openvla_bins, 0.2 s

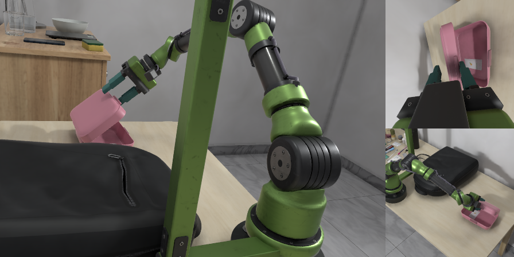R -231 -96 942, -80 59 9, 52 62 59, 47. Camera 423, 15 -93 -35

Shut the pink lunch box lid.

139 142 141 119 121 139 127
